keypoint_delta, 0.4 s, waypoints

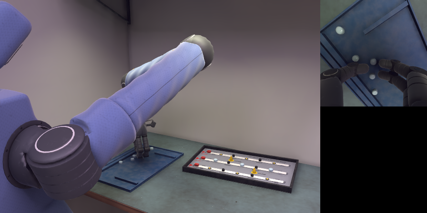R -114 610 1401, 0 100 -1, 34 -1 -94, 22, tips 0 -23 159, 15 22 160, -15 22 160. Base. Camera 635, -1 26 97, 100 3 0

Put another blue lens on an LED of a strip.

R500516501498500505501500496t500499501i500500500m500500500 B500500500
